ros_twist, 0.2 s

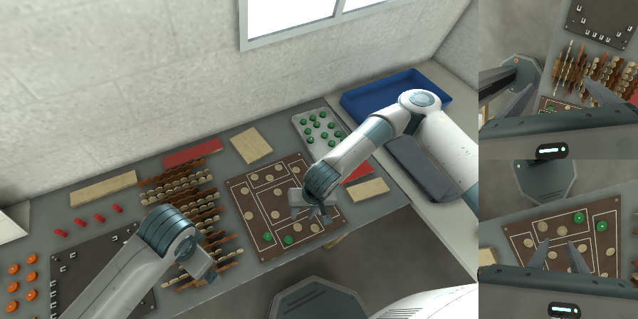R 435 3 60, 0 1 -100, 39 92 1, 45. L 405 360 218, 0 0 -100, 90 43 0, 128. Base. Camera 245 292 880, 50 -19 -85, -41 -91 -3

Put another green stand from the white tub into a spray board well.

right_twist: {linear: {x: 0.129, y: -0.193, z: 0.000}, angular: {x: -0.02, y: 0.04, z: 0.09}}
right_gripper: {position: 0.045}
left_twist: {linear: {x: 0.000, y: 0.000, z: 0.000}, angular: {x: 0.00, y: 0.00, z: 0.00}}
left_gripper: {position: 0.128}
cmd_vel: {linear: {x: 0.000, y: 0.000}, angular: {z: 0.00}}
